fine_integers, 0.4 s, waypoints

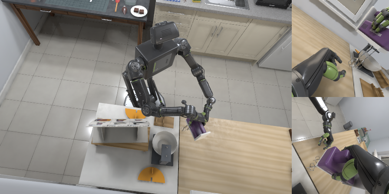R 593 -35 1047, 25 -14 -96, 27 96 -7, 70, tips 16 3 124, 21 88 125, 4 88 125, -12 88 121, -28 84 109. L 573 74 872, -18 -93 -32, -98 20 -1, 15, tips 15 -26 124, 15 -68 125, 6 -43 74, -10 -40 66, -21 -39 59. Base. Camera 698 -662 2295, -34 32 -89, 57 82 8
59301,-3457,104684,3714,28450,-1550,6950,1570,339,12434,2135,8768,12538,430,8811,12542,-1212,8839,12145,-2795,8422,10907,57270,7368,87187,12651,-15616,9235,1511,1464,-2569,12403,1534,-6820,12511,612,-4340,7423,-964,-4033,6599,-2138,-3928,5942,0,0,0

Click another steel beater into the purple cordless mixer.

60726,-10256,109941,5009,28279,-1557,5476,1714,5533,11230,2022,6011,12175,395,7292,12313,-1212,8140,12145,-2694,8421,10907,57284,7304,87242,12645,-15618,9241,1530,1476,-2551,12362,1515,-6771,12506,603,-4356,7452,-965,-4035,6614,-2143,-3963,5932,-4,-4,-1
